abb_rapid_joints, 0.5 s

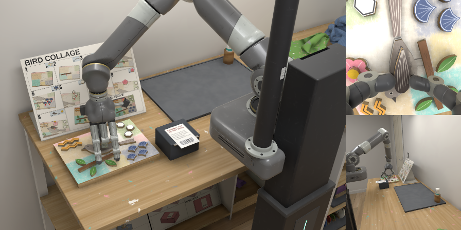R joints -11 54 42 101 -55 53 -102, 444 387 59, -9 3 -100, -94 33 10, 18, tips 0 -23 158, 30 100 173, 0 18 160, -30 105 172. Torso joints 848. Base. Camera -720 960 1136, 64 -48 -60, -58 -81 3
MoveAbsJ [-11.3,53.6,42.1,100.7,-55.1,52.9,-101.8], vmax, fine, tool0;
g_MoveTo 18.0;
Set_thumb [0.0,-23.4,157.9];
Set_index [30.3,100.5,173.3];
Set_middle [0.0,18.0,160.0];
Set_ring [-30.3,105.1,172.1];
Set_torso [848.3];
Set_base [0.0,0.0,0.0];

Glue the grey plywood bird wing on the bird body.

MoveAbsJ [-11.7,54.3,41.8,100.5,-55.6,52.2,-102.1], vmax, fine, tool0;
g_MoveTo 3.1;
Set_thumb [0.0,-20.1,156.6];
Set_index [30.3,100.5,173.2];
Set_middle [0.0,13.7,157.8];
Set_ring [-30.3,111.3,167.2];
Set_base [0.2,0.0,0.0];
